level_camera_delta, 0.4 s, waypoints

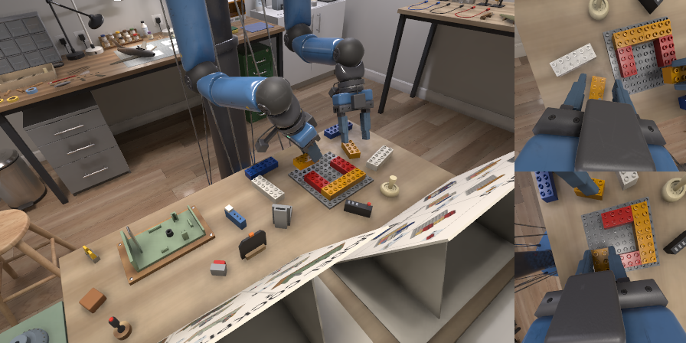R 106 457 586, 41 87 25, 51 0 -86, 30. L 238 465 654, 8 87 -49, -99 0 -16, 50. Base. Camera 530, -5 66 75, 100 8 0

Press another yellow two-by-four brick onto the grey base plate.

R506528507500493500490 L500500500 B500499500
